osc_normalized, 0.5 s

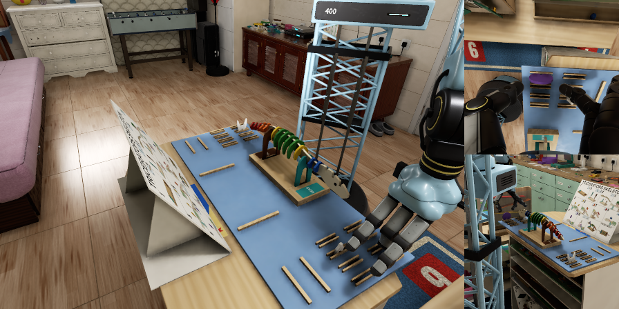R 751 267 876, -1 0 -100, 83 -57 0, 67, tips 0 -46 172, 30 125 157, 0 44 174, -30 122 159. Base. Camera 1263 129 1348, -74 -38 -56, -46 89 -1

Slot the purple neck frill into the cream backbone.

[-0.001, -0.003, -0.078, 0.000, 0.000, 0.000, 0.13, 0.000, 0.000, 0.000, 0.000, 0.000, 0.000, 0.000, 0.000, 0.000, 0.000, 0.000, 0.000, 0.000, 0.000, 0.000]
